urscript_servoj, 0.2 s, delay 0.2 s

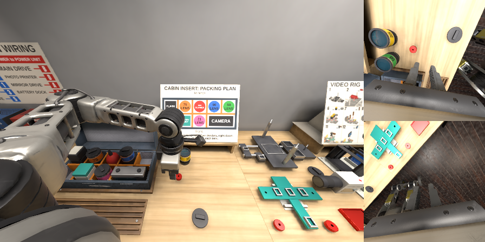R joints 84 80 -59 120 102 -112 42, 330 -350 272, 0 0 -100, 0 -100 0, 22. L joints 81 60 -89 134 82 -89 12, 312 200 125, 0 1 -100, -89 -46 -1, 28. Torso joints 465. Base. Head 31 34. Camera 115 46 506, 70 43 -57, 52 -85 0
servoj([1.4577, 1.4005, -1.0362, 2.0938, 1.7734, -1.9469, 0.7306]) # right
rq_move(203) # right
servoj([1.4193, 1.0486, -1.5517, 2.3445, 1.4319, -1.5492, 0.2088]) # left
rq_move(191) # left
set_torso([0.465])
set_base([0.000, 0.000, 0.0000])
set_head([0.5481, 0.6014])

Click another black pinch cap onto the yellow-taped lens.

servoj([1.4557, 1.4023, -1.0373, 2.0940, 1.7725, -1.9436, 0.7288]) # right
servoj([1.3758, 0.7003, -1.6034, 2.3159, 1.3521, -1.5580, 0.4392]) # left
set_base([0.000, 0.000, -0.0002])
set_head([0.5457, 0.6014])
